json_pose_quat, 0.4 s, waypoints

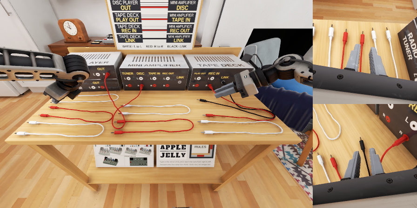R 522 -273 56, 29 68 -67, 92 -39 0, 21. L 491 380 61, 18 72 -67, 97 -24 -1, 21. Base. Head -1 41. Camera 124 -1 344, 75 -1 -66, -2 -100 0
{"right": {"position": [0.522, -0.273, 0.056], "rotation": [0.224, -0.764, -0.503, -0.337], "gripper": 0.021}, "left": {"position": [0.491, 0.380, 0.061], "rotation": [0.252, -0.721, -0.562, -0.318], "gripper": 0.021}, "base": [0.000, 0.000, 0.000], "head": [-0.017, 0.715]}

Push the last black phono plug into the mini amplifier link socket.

{"right": {"position": [0.518, -0.272, 0.046], "rotation": [0.237, -0.744, -0.532, -0.329]}, "left": {"position": [0.487, 0.387, 0.046], "rotation": [0.264, -0.699, -0.589, -0.309]}, "head": [-0.014, 0.713]}
